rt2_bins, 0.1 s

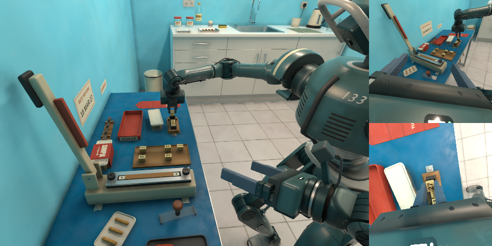R 454 -490 816, -5 -34 -94, -99 12 1, 19. L 419 124 1013, 50 -83 -25, -83 -39 -39, 110. Camera 619 391 1333, -21 -81 -55, -97 24 2

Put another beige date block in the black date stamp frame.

0 128 128 127 128 128 128 255 128 128 128 128 128 128 0
